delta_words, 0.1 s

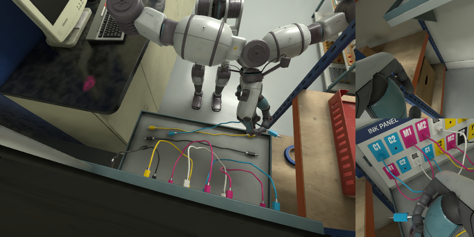R 258 573 249, 57 69 -44, -74 21 -64, 0, tips 24 53 133, 27 69 135, 9 56 78. L 291 836 522, 0 100 0, -34 0 94, 16, tips 24 -32 133, 25 -84 135, 9 -54 93. Base. Camera 1539, -7 88 46, 100 7 0

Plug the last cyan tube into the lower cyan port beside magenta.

R right 0t505525483i506476484m500500500 L right 0 tipaway 0 open 1t500500500i500500500m500500501 B500500500
